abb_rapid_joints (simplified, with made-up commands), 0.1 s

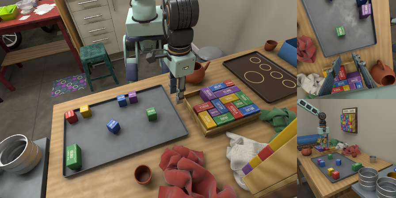R joints -19 40 -8 87 7 54 80, 576 126 907, 1 0 -100, -95 -32 -1, 44. Torso joints 336. Camera 982 67 1352, -65 -7 -75, -2 100 -8
MoveAbsJ [-18.5,39.9,-8.1,86.5,6.6,53.7,79.7], v10, fine, tool0;
g_MoveTo 43.9;
Set_torso [335.5];

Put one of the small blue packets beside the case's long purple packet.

MoveAbsJ [-14.0,37.4,-8.6,91.1,6.6,51.9,74.4], v400, fine, tool0;
